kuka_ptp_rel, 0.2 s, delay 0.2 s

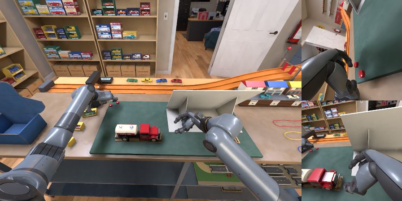R joints 23 37 -38 122 39 -62 71, 522 12 144, -15 65 -74, 99 9 -11, 25, tips 17 18 124, 26 75 125, 6 44 75, -13 40 66. L joints 23 41 6 69 70 -55 -81, 677 493 50, 48 21 -85, -61 78 -16, 23, tips 17 -19 108, 26 -73 109, 6 -44 75, -13 -40 67. Torso joints 713. Base. Camera 131 25 617, 73 23 -65, 29 -96 0

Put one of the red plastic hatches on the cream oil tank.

R: PTP_REL {A1 0.03, A2 -0.02, A3 0.00, A4 -0.07, A5 0.03, A6 0.01, A7 -0.02}
R: GRIP(24.6)
L: PTP_REL {A1 0.20, A2 -0.33, A3 -0.17, A4 -0.76, A5 0.05, A6 0.40, A7 -0.60}
L: GRIP(21.8)
L: SET_thumb({thumb_x 0.0, thumb_y -1.9, thumb_z 0.1})
